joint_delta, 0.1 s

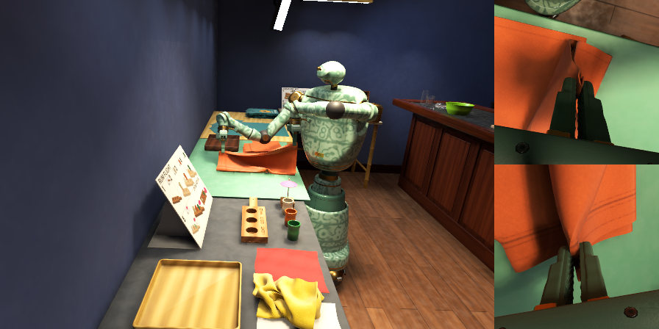R joints 42 18 36 82 137 155 129, 515 -463 85, 31 34 -89, 61 65 46, 8. L joints 106 -7 -96 105 130 -100 94, 295 -93 179, -5 4 -100, 73 68 -1, 5. Torso joints 308. Base. Camera 1861 936 691, -70 -63 -33, -67 74 4

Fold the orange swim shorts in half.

R505494501497496494503498 L501507500503501499497502 B497497500
